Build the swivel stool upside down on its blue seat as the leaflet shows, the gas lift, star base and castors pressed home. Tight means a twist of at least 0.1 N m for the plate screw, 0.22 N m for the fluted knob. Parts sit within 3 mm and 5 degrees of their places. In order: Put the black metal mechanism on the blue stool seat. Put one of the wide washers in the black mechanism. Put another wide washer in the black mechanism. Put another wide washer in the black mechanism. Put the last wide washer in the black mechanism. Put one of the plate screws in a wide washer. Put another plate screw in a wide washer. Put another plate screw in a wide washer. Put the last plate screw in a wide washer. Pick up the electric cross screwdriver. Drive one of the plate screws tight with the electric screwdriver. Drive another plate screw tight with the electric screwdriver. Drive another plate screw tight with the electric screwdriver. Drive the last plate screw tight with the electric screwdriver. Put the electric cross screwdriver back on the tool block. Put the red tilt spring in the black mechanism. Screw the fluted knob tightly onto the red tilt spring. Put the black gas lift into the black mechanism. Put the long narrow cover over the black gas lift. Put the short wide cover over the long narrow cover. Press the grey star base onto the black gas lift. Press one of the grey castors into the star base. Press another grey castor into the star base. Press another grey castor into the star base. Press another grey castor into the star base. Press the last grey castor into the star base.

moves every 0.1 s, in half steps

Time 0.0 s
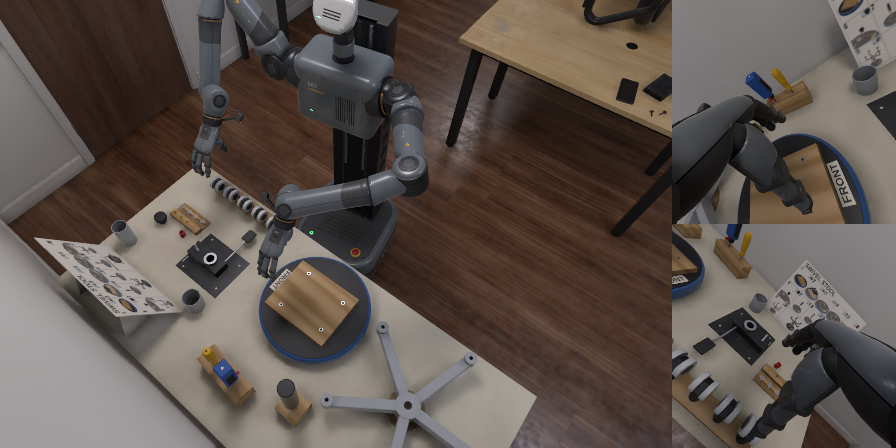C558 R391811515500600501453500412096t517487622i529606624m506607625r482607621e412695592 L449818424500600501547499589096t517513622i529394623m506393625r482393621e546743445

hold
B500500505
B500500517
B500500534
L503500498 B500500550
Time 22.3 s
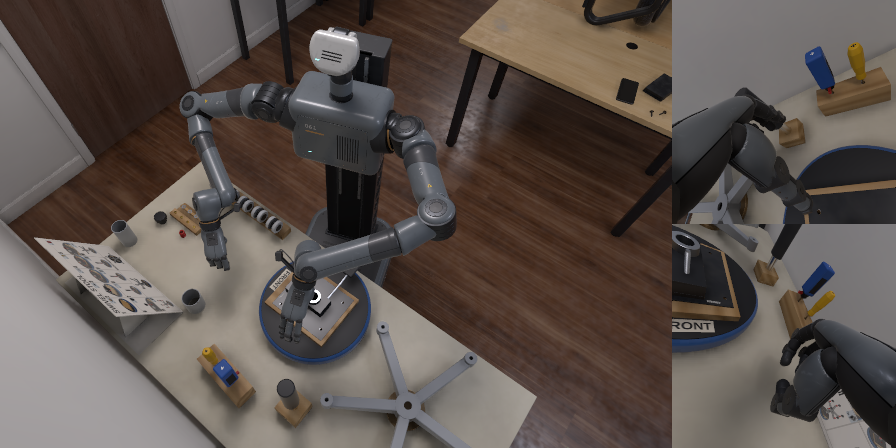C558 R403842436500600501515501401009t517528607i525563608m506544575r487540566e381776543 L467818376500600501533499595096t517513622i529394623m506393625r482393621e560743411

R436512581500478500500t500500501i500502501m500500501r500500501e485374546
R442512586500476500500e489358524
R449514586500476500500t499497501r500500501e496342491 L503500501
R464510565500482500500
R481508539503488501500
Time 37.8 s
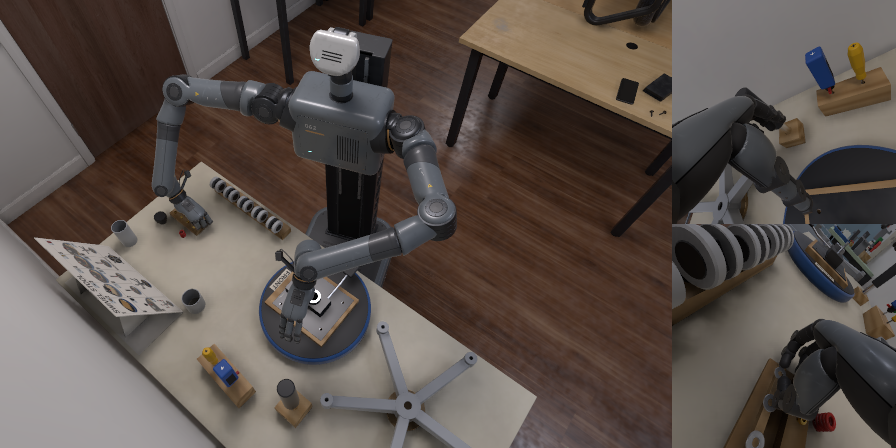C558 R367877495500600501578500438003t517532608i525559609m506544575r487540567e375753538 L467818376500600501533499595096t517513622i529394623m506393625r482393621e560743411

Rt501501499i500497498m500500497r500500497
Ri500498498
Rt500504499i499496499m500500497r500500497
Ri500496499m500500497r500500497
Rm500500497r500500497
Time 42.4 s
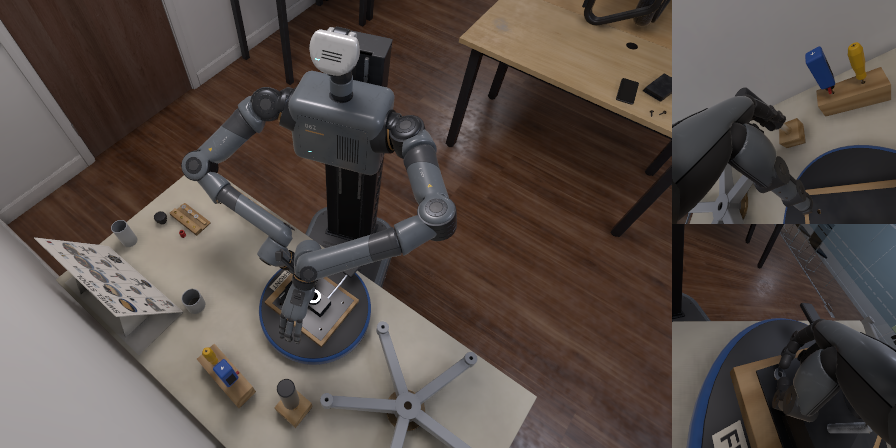C558 R473862432500600501600500504004t517531608i525558609m506545565r487542558e391784486 L467818376500600501533499595096t517513622i529394623m506393625r482393621e560743411

R500510500
R500508500
hold
hold
Rt501503499i500497498
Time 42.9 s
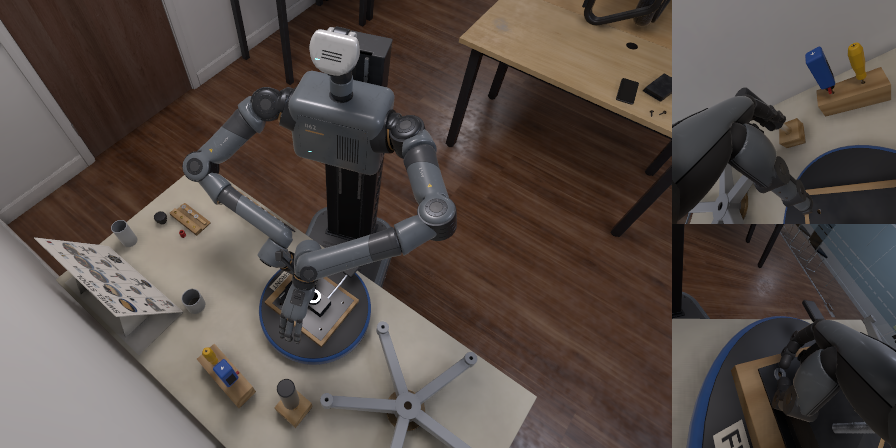C558 R473864432500600501600500504004t517531608i525558609m506545565r487542558e391785486 L467818376500600501533499595096t517513622i529394623m506393625r482393621e560743411

Rt500501500i500499500
Rt500499500i500501500
Rt500498500i500502500
Rt500497500i500503500
Rt500497500i500503500
Rt500495500i501507500m500500502r500500501
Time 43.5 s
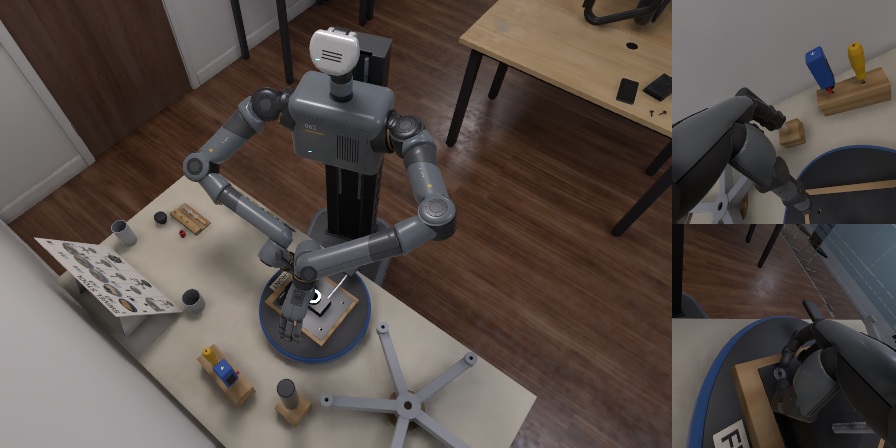C558 R473864432500600501600500504008t517529607i525561609m506545565r487542558e391785486 L467818376500600501533499595096t517513622i529394623m506393625r482393621e560743411

Ri501507500m500499505r500499504
Rt500498500m500499507r500498506
Rt500501500i500503500m500499507r500499506
hold
Ri500499500m500500503r500500502
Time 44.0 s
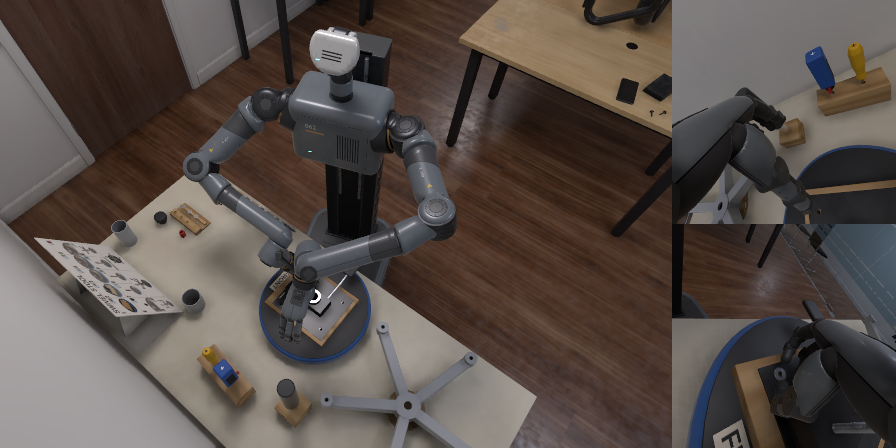C558 R473864432500600501600500504012t517527607i526568609m506544573r487541565e391785486 L467818376500600501533499595096t517513622i529394623m506393625r482393621e560743411

Rt501503499i500495499m500500499r500500499
Rm500500497r500500497
hold
R500498500t499499501i500501501m500500502r500500503
R500486500t499499501
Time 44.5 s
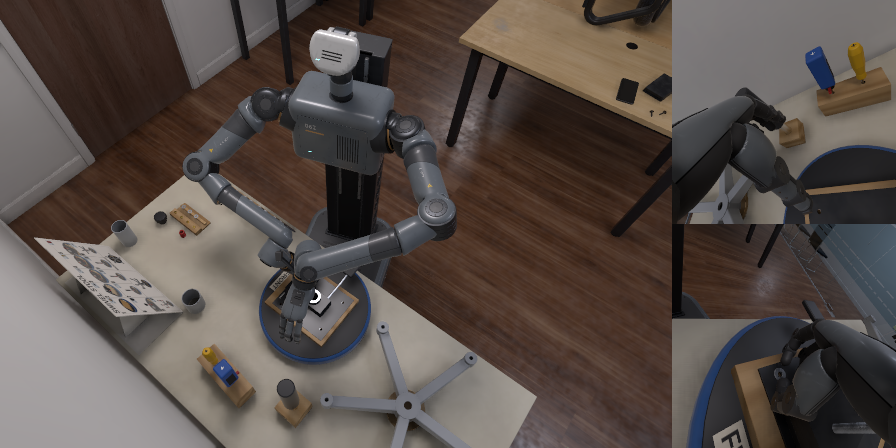C558 R473864432500600501600500504007t518529607i525563608m506544572r487541564e391785486 L467818376500600501533499595096t517513622i529394623m506393625r482393621e560743411

R497470502m500500503r500500503
R480460513500504500500
R459460525500510500500
R436476540500514500500
R414494552500516500500
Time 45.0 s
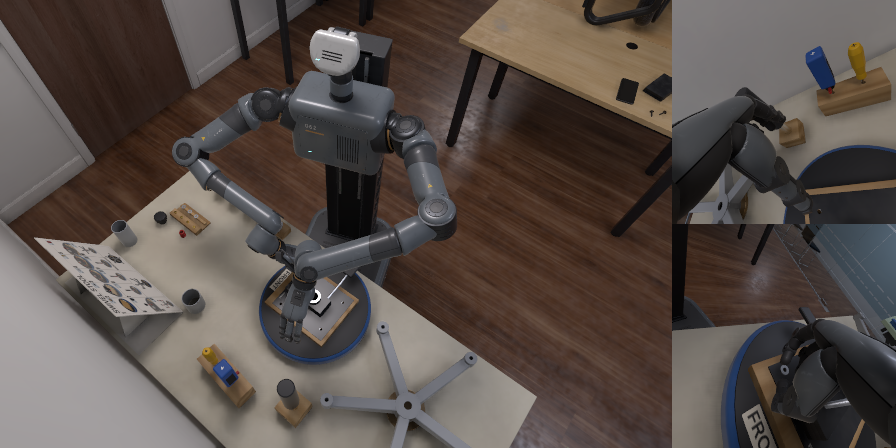C558 R462855439500600501600500496009t517528608i526565609m506543575r487541567e383778495 L467818376500600501533499595096t517513622i529394623m506393625r482393621e560743411

R405504556500516500500
R405506556500516500500e463442582
R407508555502516499500
R407508555503516501500
R407510555501516502500
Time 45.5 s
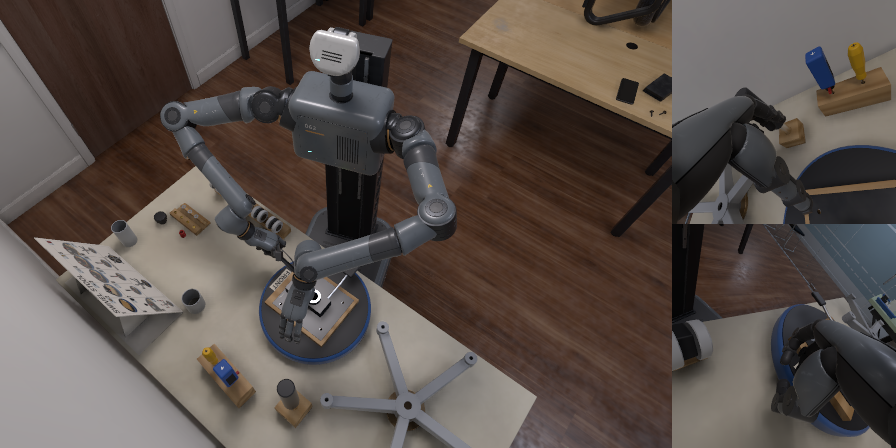C558 R436857454500600501598500480009t517528608i526565609m506543575r487541567e374763518 L467818376500600501533499595096t517513622i529394623m506393625r482393621e560743411

R407510555500516500500
R405510556500514500500
R405508556501514502500
R407508555503516501500
R407510555502516499500
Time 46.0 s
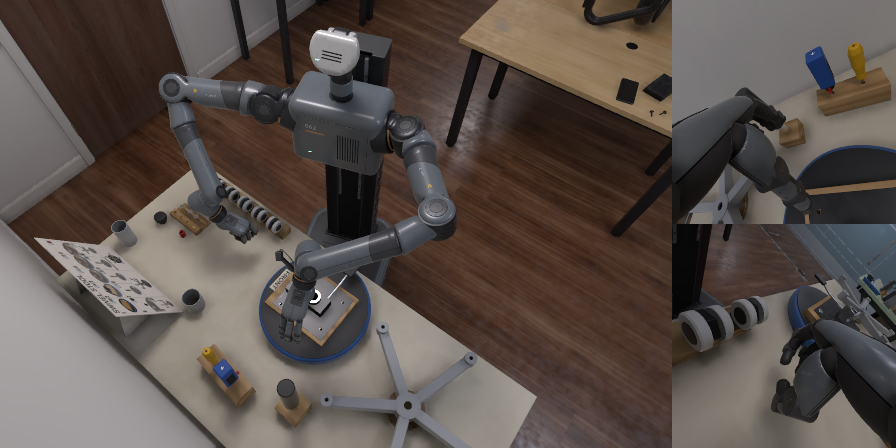C558 R411859470500600501594500466009t517528608i526565609m506543575r487541567e375748533 L467818376500600501533499595096t517513622i529394623m506393625r482393621e560743411

R407508555500516500500
R406508558500516500500
R405508556500516500500
R405510556500516500500
R407510555500516500500
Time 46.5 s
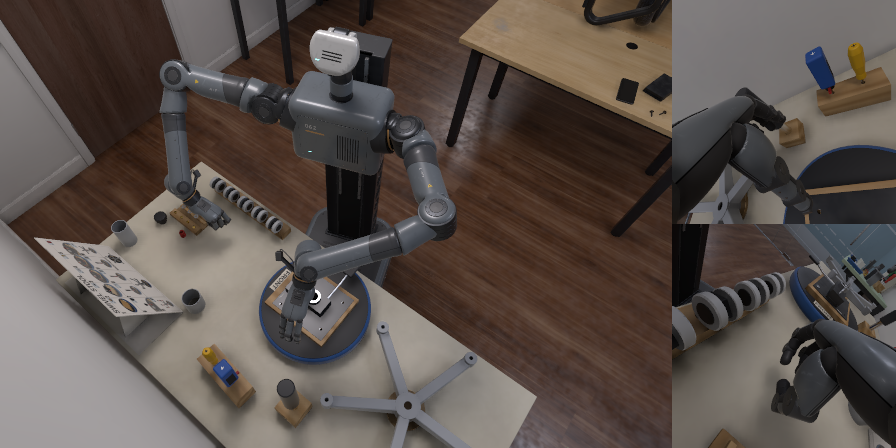C558 R387861485500600500588500453009t517528608i526565609m506543575r487541567e377740539 L467818376500600501533499595096t517513622i529394623m506393625r482393621e560743411

R408510556503514501500
R408512556503514501500
R409518555500516500500
R428532543500516500500
R449542532500512500500e492544491
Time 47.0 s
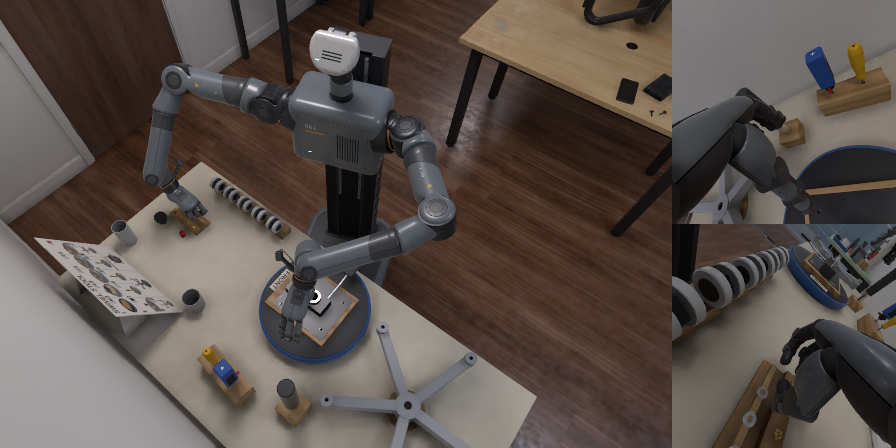C558 R362867500501600501580500439009t517528608i526565609m506543575r487541567e377744540 L467818376500600501533499595096t517513622i529394623m506393625r482393621e560743411

R475542517500506500500
R492534503
R502520499
hold
hold
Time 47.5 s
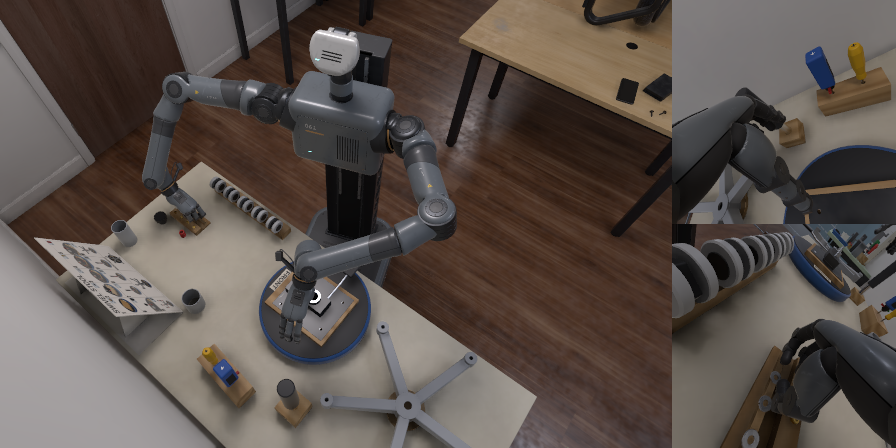C558 R360873501500600501579500438009t517528608i526565609m506543575r487541567e376751539 L467818376500600501533499595096t517513622i529394623m506393625r482393621e560743411

hold
R500500500
hold
R500502500
R500508500
R500514500500502500500
R500514500
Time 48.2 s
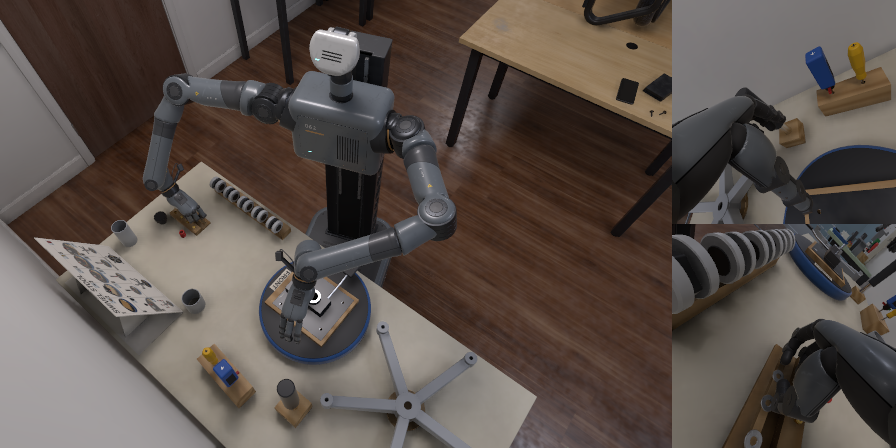C558 R360875501501600501578500438009t517528608i526565609m506543575r487541567e376752539 L467818376500600501533499595096t517513622i529394623m506393625r482393621e560743411

R499512498e502512506
R499510498501500502500e502512506
R501508502e502508506
hold
hold
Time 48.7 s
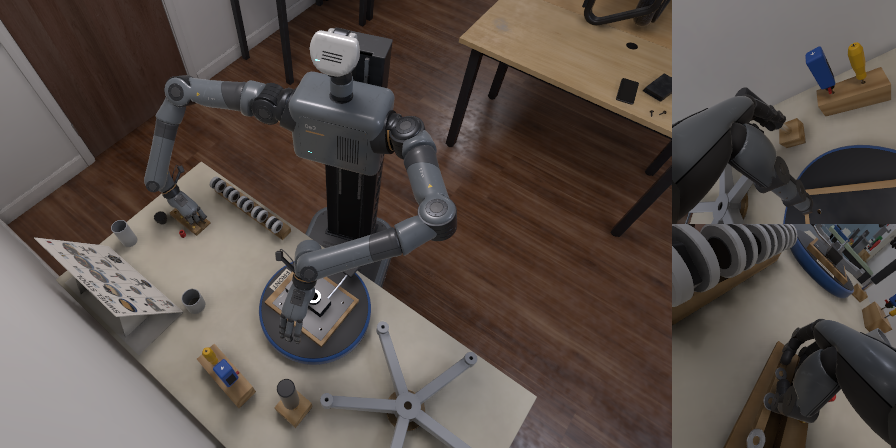C558 R360877501500600501578501438009t517528607i526564609m506543575r487541567e376755540 L467818376500600501533499595096t517513622i529394623m506393625r482393621e560743411

hold
Rt500505500i499495500
hold
hold
Ri499495500
Rt500497500i500499500
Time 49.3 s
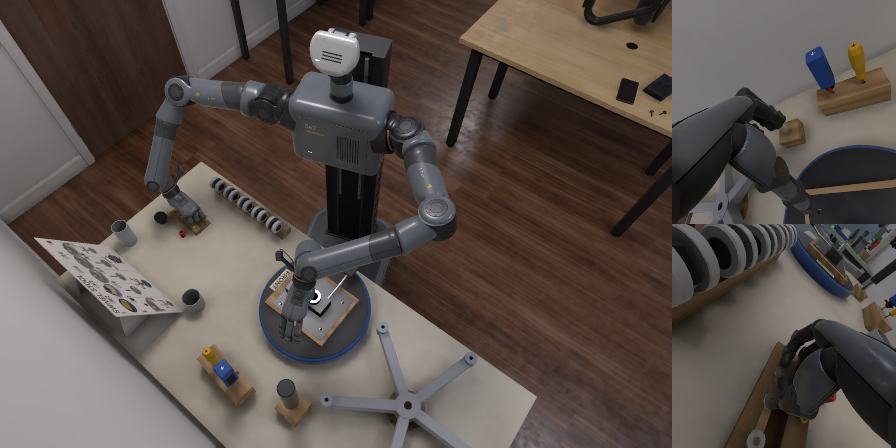C558 R360877501500600501578501438002t517532608i525559609m506543575r487541567e376755540 L467818376500600501533499595096t517513622i529394623m506393625r482393621e560743411

Rt501500499i500497499m500500498r500500498
Ri500498498m500500497r500500497
Rt501503499i500496499m500500497
Rm500500497r500500497
Rt500503499m500500497r500500497
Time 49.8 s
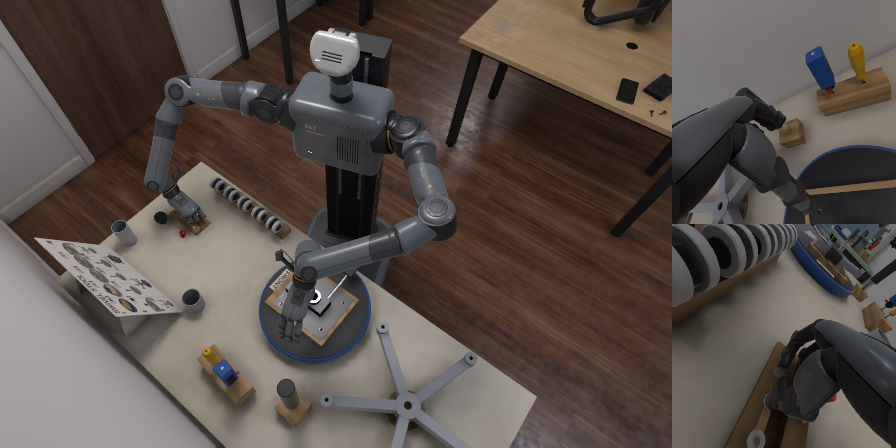C558 R360877501500600501578501438003t517531607i525558609m506544571r487541563e376755540 L467818376500600501533499595096t517513622i529394623m506393625r482393621e560743411

Rt500504499m500500497
R498498501m500500497r500500497 L506498501
R500488500 L521494503
R502476499i500496498m500500497r500501498 L545488506
R503464501500498500500 L573484509
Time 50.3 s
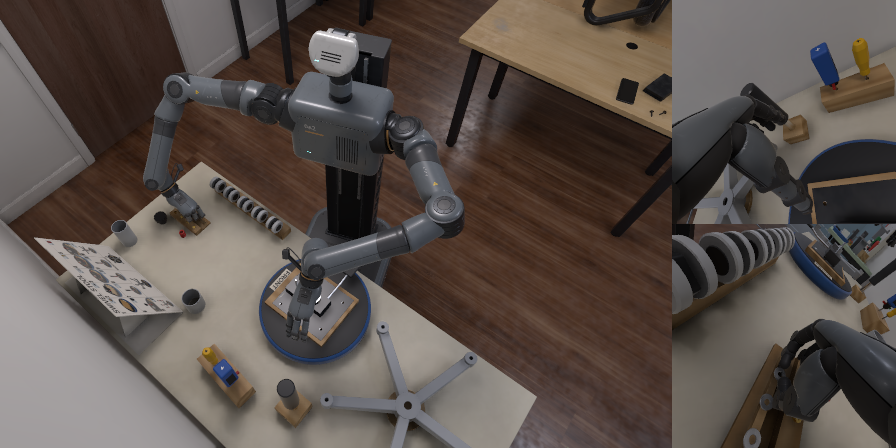C558 R360874501500600501578501438003t517531607i525558609m506544566r487541559e376752540 L473816377500600501533499595096t517513622i529394623m506393625r482393621e565742412

R502446499500492500500 L593488510
R502420499500486500500 L603496511
R509406489502482499500m500501500r500501499 L603502511
R522408468502480499500 L602508509
R536426445499480498500 L601512507
